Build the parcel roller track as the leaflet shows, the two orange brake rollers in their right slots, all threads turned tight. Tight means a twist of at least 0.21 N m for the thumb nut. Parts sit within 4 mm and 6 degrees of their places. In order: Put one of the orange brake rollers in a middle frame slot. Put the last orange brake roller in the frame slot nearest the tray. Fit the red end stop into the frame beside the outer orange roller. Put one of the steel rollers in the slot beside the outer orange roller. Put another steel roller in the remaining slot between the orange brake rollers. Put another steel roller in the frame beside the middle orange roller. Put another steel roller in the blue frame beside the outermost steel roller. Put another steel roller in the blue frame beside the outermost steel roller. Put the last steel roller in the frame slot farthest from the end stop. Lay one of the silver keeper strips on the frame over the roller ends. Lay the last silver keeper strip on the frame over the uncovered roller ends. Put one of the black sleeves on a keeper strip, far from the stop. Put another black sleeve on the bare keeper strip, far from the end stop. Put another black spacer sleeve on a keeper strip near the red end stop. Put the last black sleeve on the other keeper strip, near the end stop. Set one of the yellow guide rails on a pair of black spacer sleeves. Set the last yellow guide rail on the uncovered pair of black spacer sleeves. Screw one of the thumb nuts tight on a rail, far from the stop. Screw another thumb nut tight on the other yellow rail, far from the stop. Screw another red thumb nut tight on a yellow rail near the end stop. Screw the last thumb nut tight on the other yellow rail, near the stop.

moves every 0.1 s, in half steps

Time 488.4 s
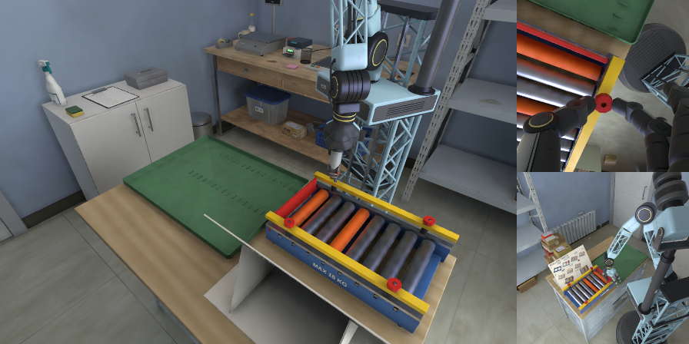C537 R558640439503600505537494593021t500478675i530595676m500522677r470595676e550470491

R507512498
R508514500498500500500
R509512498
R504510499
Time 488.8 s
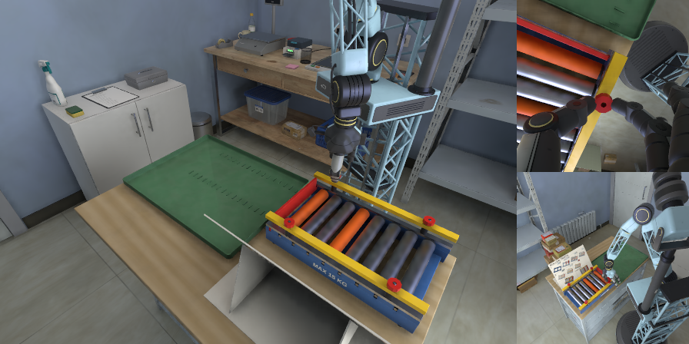C537 R560644439504600505537494593020t500478675i530595676m500522677r470595676e550471488

R500506500
R498504501
hold
hold
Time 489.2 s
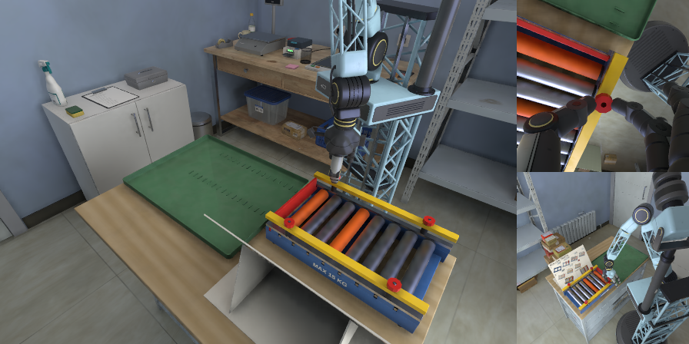C537 R560644439504600505537494593020t500478675i530595676m500522677r470595676e549472488

hold
R500506500
R500510500
R500510500
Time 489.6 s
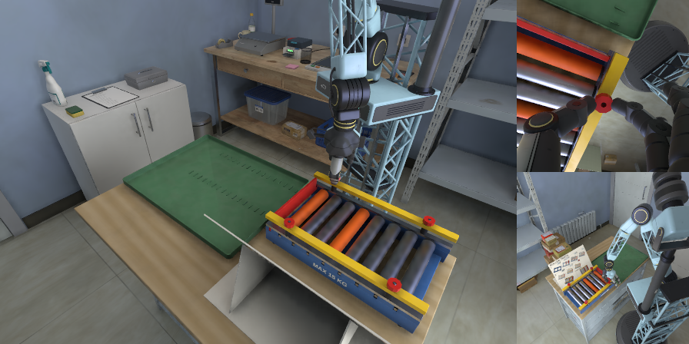C537 R560646439504600505537494593020t500478675i530595676m500522677r470595676e549473487

R500506500500508500500t500524490m500461481
R500502500500546500500t500519493i500499500m500468486
R498502501500586500500t500516494m500473488
R498502501500606500500t500514495m500476490
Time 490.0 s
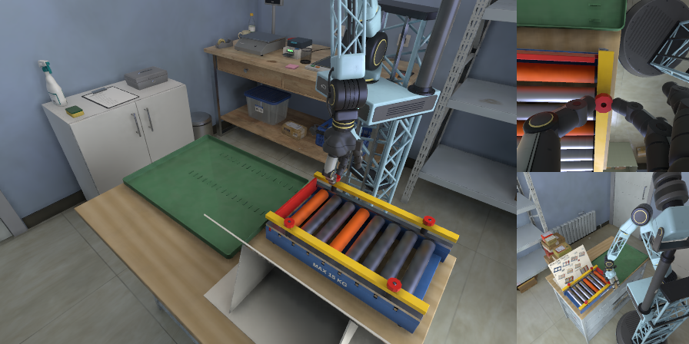C537 R560646439505600503565494576021t500478675i530594676m500522677r470595676e551472486

R500502502500610500500t500512496m500479492e544490488
R500502502500612502500t500511497m500480493
R500502502500612502500i500501500m500481493
R500502502498610500500t500510497m500482494
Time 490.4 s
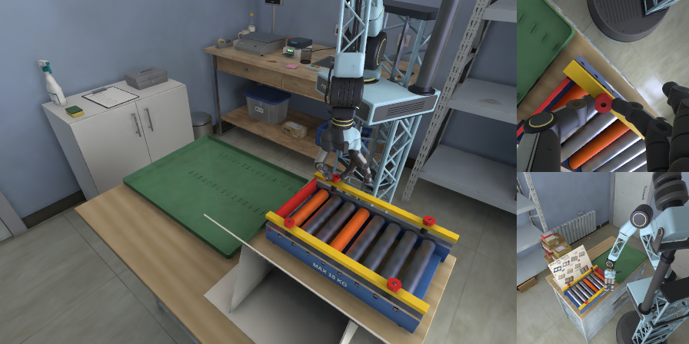C537 R560646439505600497600494493022t500477676i530594676m500522678r470595676e561470484

R500502502498610500500m500483494
R501502502500610500500t500509497m500484495
R501502502500610500500t500508497
R502502500500608500500m500485495
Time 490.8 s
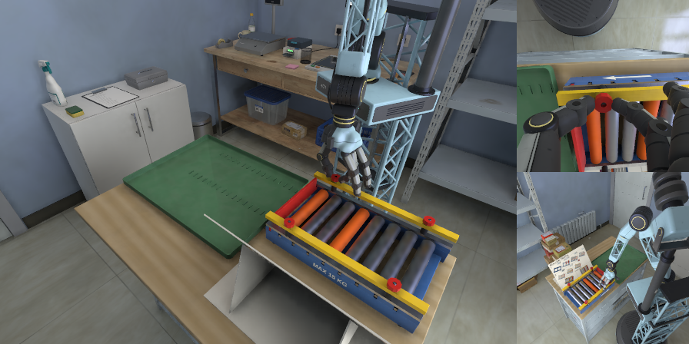C537 R560646440502600494563494422022t500477676i530595676m500523678r470594676e570468481

R502502500500606502500
R502502500500602502500e568502476
R502502500500598500500
R502502500500594500500t500509497m500484494
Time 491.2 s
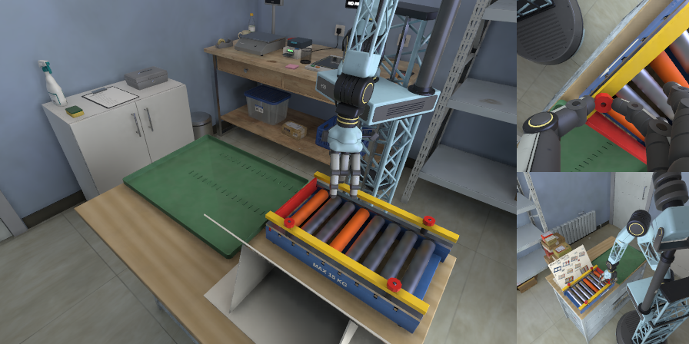C537 R560646440497600494492494400022t500477676i530595676m500523678r470594676e583468477

R500502498500592502500e570510474
R500502498500592502500
R500502498500594500500t500510497m500483494
R500502498498596500500m500482494e577520474
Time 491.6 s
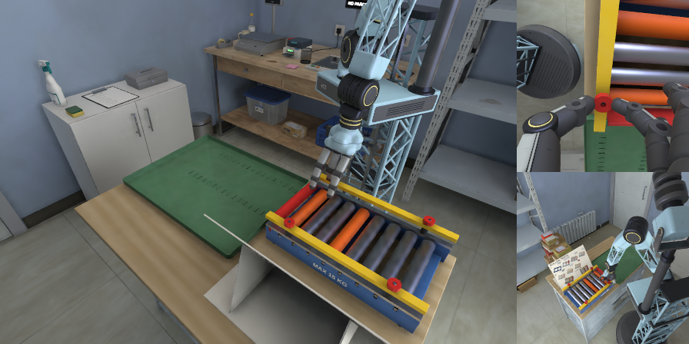C537 R561646439494600497437494423022t500477676i530595676m500522677r470594676e597471472

R500502498500598502500
R500502498500600502500
R499502498500600502500m500483494
R499502498500600502500
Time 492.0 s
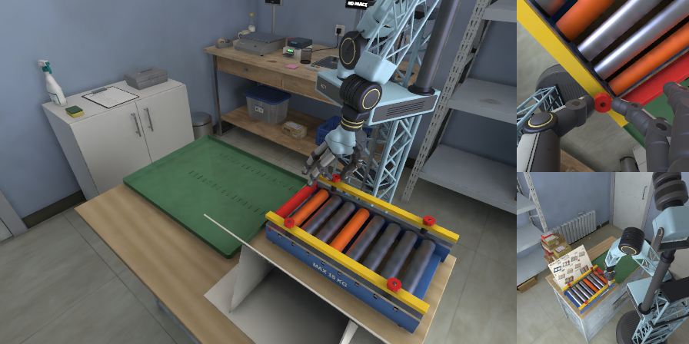C537 R561646439493600502400494495022t500476676i530595676m500522677r470594676e614476467

R499502498500600502500
R499502498500598500500m500485495
R499502498498596500500t500510497e556540473
R499502498498594501500
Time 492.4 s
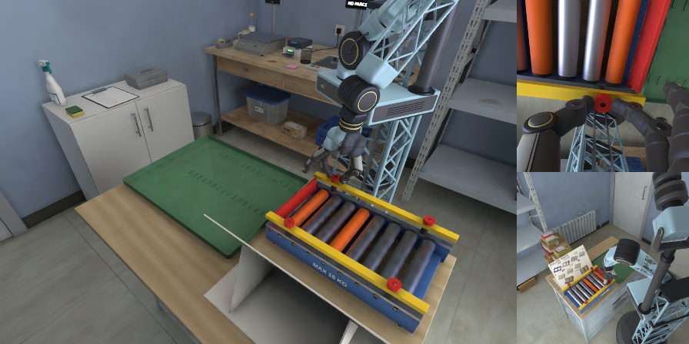C537 R561646439497600506423494563022t500477676i530595676m500522678r470594676e627484461

R499502498500596502500t500509497
R496502499500596500500m500485495
R496502499500596500500m500486495e535540474
R496502499500596500500
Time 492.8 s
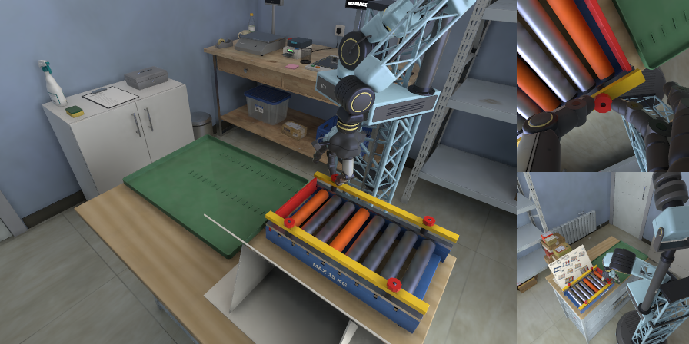C537 R560646439500600507475494597022t500477676i530595676m500522678r470594676e635492456

R496502499500596500500e528534478
R496502499498580500500
R498500500498544500500m500485495
R498500500500514500500m500484494
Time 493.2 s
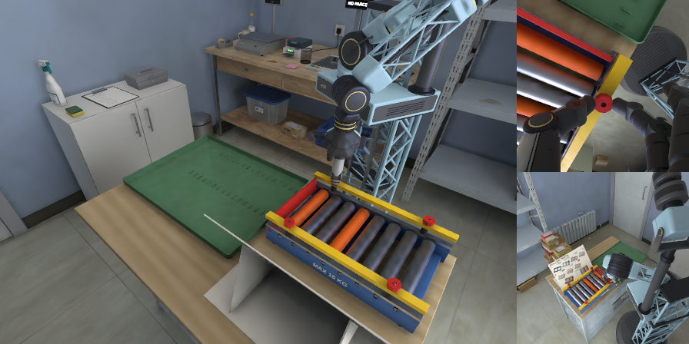C537 R560646439504600505529494595022t500477676i530595676m500523678r470594676e639497453

Rt500509497m500483494
hold
Rt500505498m500490497
Rt500501500m500498500
Rt500499500m500501500
hold
Rt500499500m500500499
Rt500498500m500500499
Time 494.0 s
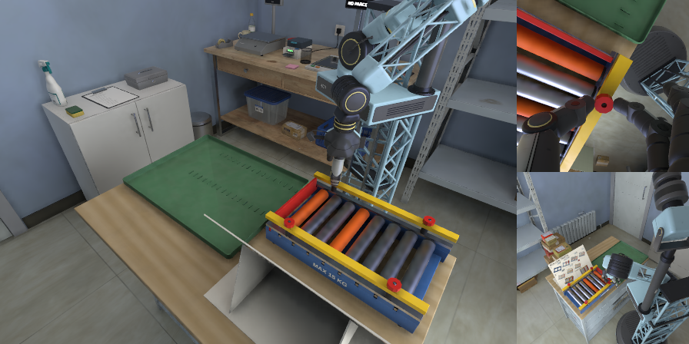C537 R560646439504600505529494595026t500476676i530595676m500525678r470594676e639497453

Rt500496500m500503500
Rm500503500
hold
Rt500498500i500514493m500501500r500514493
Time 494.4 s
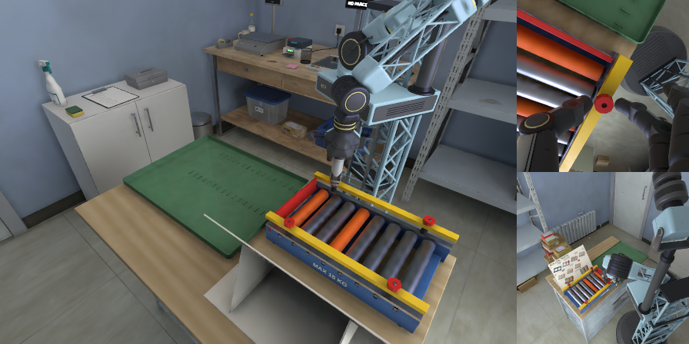C537 R560647439504600505530494595033t500472676i530595676m500528678r470595676e639497453

R500500502500486502500t500498500i500517491m500499500r500517491
R501496502499448504500i500520487m500499500r500517490e500484515
R503494503499418504500i500515490r500516489
R503496503500408502500i500513490r500514490
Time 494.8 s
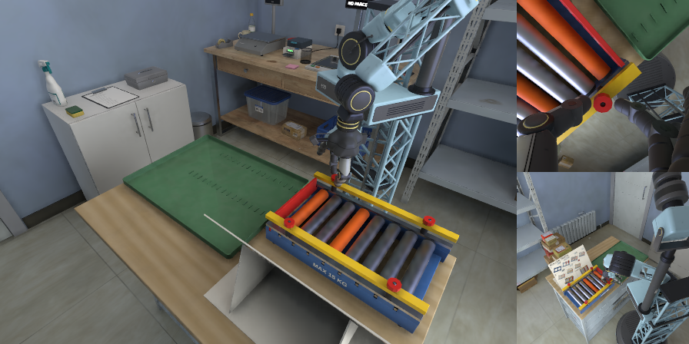C537 R560646439499600505487495599033t500471676i530618663m500527678r470617663e638493456

R500498500500408502500r500510492e473466524
R498498500500410502500i500505496
R502498500502410500500r500503497
R501500502502410500500
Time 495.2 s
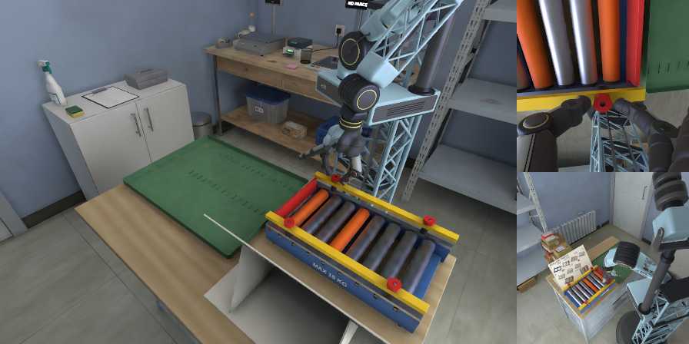C537 R560646439496600504426494567033t500470676i530624657m500527678r470623659e630485461

R500500502500410500500e451466521
R500498500500410500500r500503497
R500498502502408500500
R500500502500408500500
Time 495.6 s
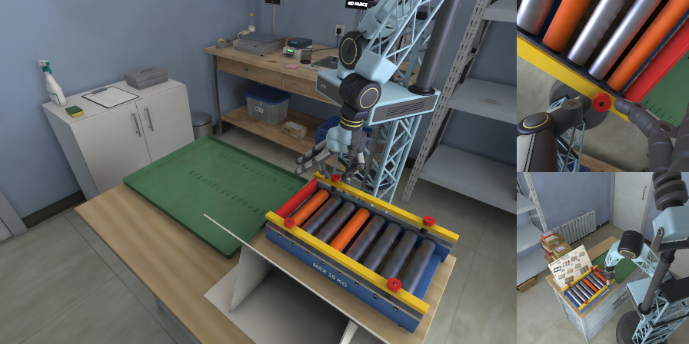C537 R560646439494600501400494504033t500470676i530624658m500527678r470622659e618478466

R500500502500408498500
R500498502500406498500e436476523
R502500500500406500500
R501500502500404500500
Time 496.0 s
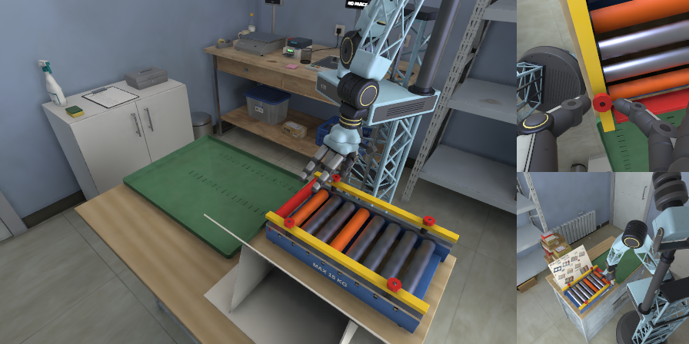C537 R561646439495600497422494437033t500470676i530624658m500527678r470622659e604472471

R498498501502402500500
R498498501502400499500
R500500500500398498500
R498500500500396498500
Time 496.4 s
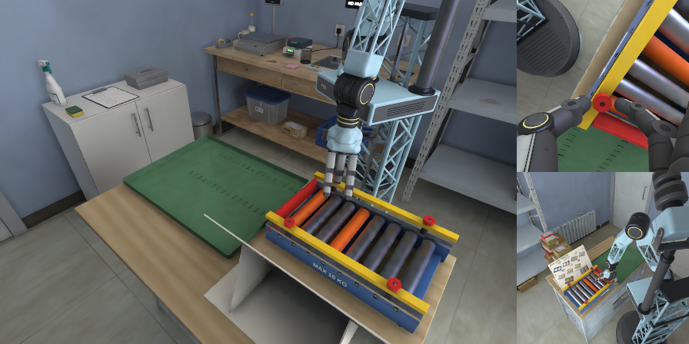C537 R560646439498600495489495401033t500470676i530624658m500527678r470622659e589469475

R498498501500394498500
R500500500500394500500e447496515
R498500500500392500500
R498500500502392499500
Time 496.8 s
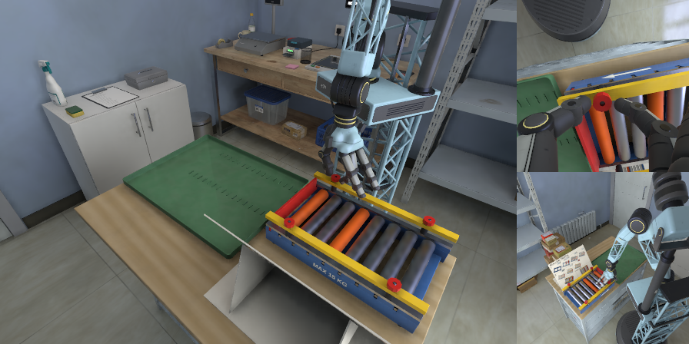C537 R560646439502600496565495425033t500470676i530624658m500527678r470622659e577468479

R498500500502392499500
R500500500500394498500e459504508
R500500500500394500500
R500500500500392500500
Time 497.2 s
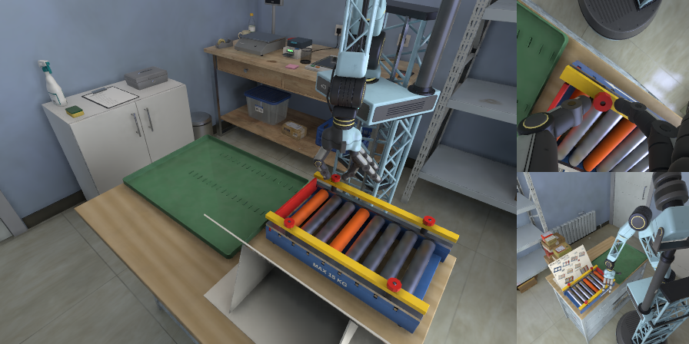C537 R560646439504600500600496497033t500470676i530624658m500527678r470622659e568469481

R500500500500392498500
R500500500500394498500
R500500500500394500500e474506506
R502500499500392500500
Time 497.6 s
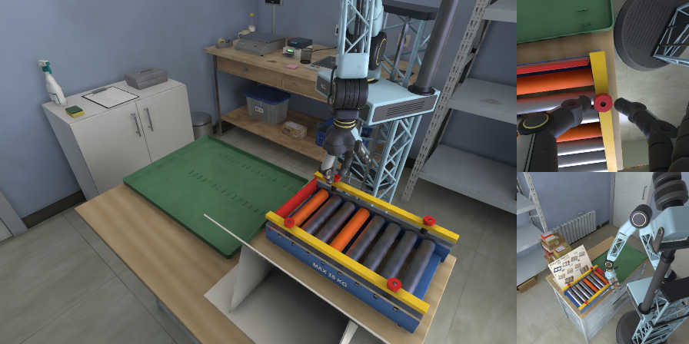C537 R560646439503600503570495571033t500470676i530624658m500527678r470622659e560470483

R502500499502398500500t500502500m500499500r500503497
R498500500500434500500t500505500m500496500
R500500500500476500500t500505500
Rt500505500m500496500r500503497
